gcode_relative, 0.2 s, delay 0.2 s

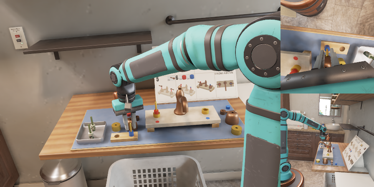R 527 267 829, 0 0 -100, -21 98 0, 19. Camera -289 292 1364, 90 -8 -44, -14 -99 -9

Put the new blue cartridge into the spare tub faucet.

G91 G1 X0.0 Y-0.4 Z1.7 A0.0 B0.0 C0.0 S0.0
